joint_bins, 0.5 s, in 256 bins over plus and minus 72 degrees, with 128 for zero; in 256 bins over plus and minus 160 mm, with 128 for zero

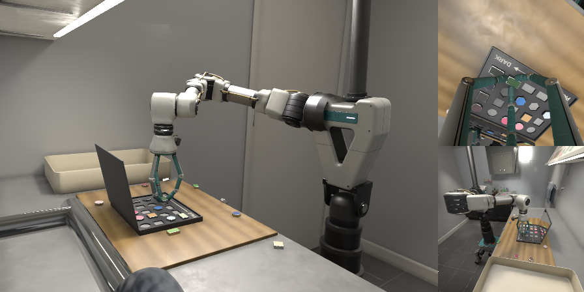R joints 119 60 -116 117 97 -79 -37, 548 -299 875, 0 0 -100, -1 100 0, 17, tips 0 -14 199, 14 8 199, -13 8 199. Torso joints 272. Base. Camera 968 600 1228, -57 -80 -18, -82 57 4

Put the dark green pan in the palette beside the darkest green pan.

128 128 128 128 128 128 128 32 128 123 130 137 131 130 119 132 131 128 128 128 128
